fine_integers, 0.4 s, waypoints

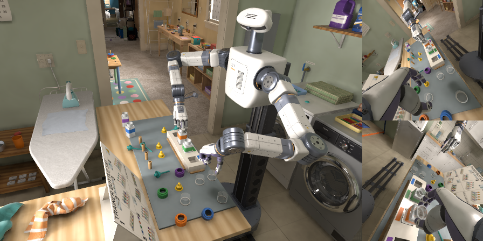R 410 -42 140, -1 -1 -100, 17 98 -1, 30, tips 16 24 124, 24 68 125, 6 70 125, -10 43 56, -22 42 50. L 450 385 228, 0 0 -100, -17 99 0, 50, tips 15 -14 125, 24 -79 126, 6 -79 126, -10 -40 66, -21 -39 59. Base. Camera 850 1027 866, -32 -80 -50, -94 35 4
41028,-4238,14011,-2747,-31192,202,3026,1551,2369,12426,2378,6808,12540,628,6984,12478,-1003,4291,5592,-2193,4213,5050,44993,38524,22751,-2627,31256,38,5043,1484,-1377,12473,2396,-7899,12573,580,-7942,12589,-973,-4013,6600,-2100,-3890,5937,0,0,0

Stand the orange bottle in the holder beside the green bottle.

41049,-4230,11557,-2741,-31210,199,1568,1709,4319,11926,2215,5685,12235,607,5958,12120,-1015,4314,5585,-2158,4214,5039,44988,38518,22751,-2626,31255,35,5066,1494,-1308,12472,2398,-7881,12571,576,-8024,12583,-983,-4088,6536,-2071,-3894,5940,0,4,1
